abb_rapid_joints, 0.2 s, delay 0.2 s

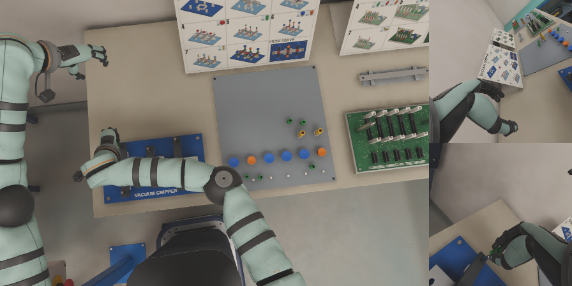R joints 81 2 -69 69 67 -102 113, 510 142 107, 0 0 -100, 100 -1 0, 6, tips 13 29 104, 20 47 105, 5 48 104. L joints 91 31 -43 36 118 -95 -12, 662 124 296, 0 0 -100, -49 87 0, 50, tips 13 -8 105, 20 -71 106, 5 -71 106. Torso joints 296. Base. Camera 308 -125 1042, 17 -2 -99, -15 -99 0
T_ROB_R: MoveAbsJ [81.4,2.5,-68.9,68.7,67.1,-101.9,113.3], vmax, fine, tool0;
T_ROB_R: g_MoveTo 6.2;
T_ROB_R: Set_thumb [13.0,29.1,103.7];
T_ROB_R: Set_index [20.0,47.4,105.3];
T_ROB_R: Set_middle [4.7,48.3,104.4];
T_ROB_L: MoveAbsJ [91.3,31.4,-42.8,35.8,118.3,-95.0,-11.5], vmax, fine, tool0;
T_ROB_L: g_MoveTo 50.0;
T_ROB_L: Set_thumb [12.6,-8.1,104.6];
T_ROB_L: Set_index [20.3,-70.6,105.5];
T_ROB_L: Set_middle [5.4,-70.7,105.6];
Set_torso [296.3];
Set_base [0.0,0.0,0.0];

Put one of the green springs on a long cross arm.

T_ROB_R: MoveAbsJ [81.1,2.8,-69.1,69.3,66.9,-101.7,113.1], vmax, fine, tool0;
T_ROB_R: g_MoveTo 0.0;
T_ROB_R: Set_thumb [13.7,34.5,102.1];
T_ROB_R: Set_index [19.2,43.8,104.2];
T_ROB_R: Set_middle [4.7,46.2,103.5];
T_ROB_L: Set_thumb [12.7,-7.8,104.6];
T_ROB_L: Set_index [20.3,-71.2,105.5];
T_ROB_L: Set_middle [5.4,-71.2,105.7];
